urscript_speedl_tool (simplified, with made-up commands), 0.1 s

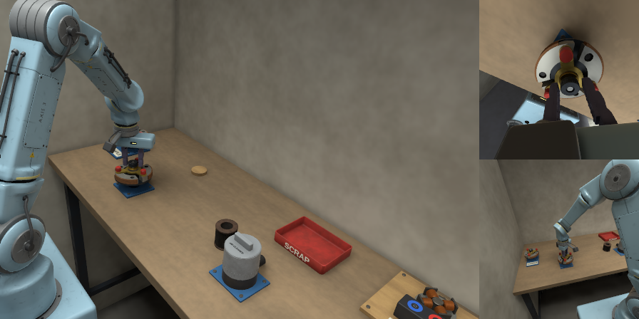R -279 543 992, 0 100 0, 100 0 -1, 32. Camera 633, 4 46 89, 100 -9 0

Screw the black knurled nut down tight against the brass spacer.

speedl(in_tool([-0.036, 0.003, -0.007, -0.01, -0.01, -1.97]), a=5)
rq_move(140)
